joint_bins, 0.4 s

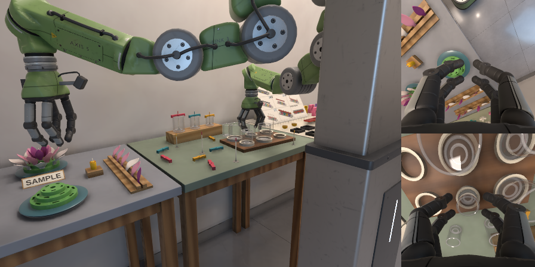R joints 15 -2 48 55 136 126 46, 510 -310 864, -1 0 -100, 25 97 0, 55, tips 19 -36 147, 18 35 146, -18 35 147, -18 -35 147. L joints 53 -25 93 44 120 148 30, 319 514 1007, 0 0 -100, -80 60 0, 16, tips 18 16 146, 18 -16 146, -18 -16 146, -18 16 146. Torso joints 771. Base. Camera -314 540 1149, 80 -54 -26, -56 -82 -4

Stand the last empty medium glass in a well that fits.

121 144 139 114 113 151 112 123 128 128 128 128 128 128 128 128 128 128 128 128 128 129 128 128 128 128 128 32 128 128 128 128 128 128 128 128 128 128 128 128 128 128 128 128
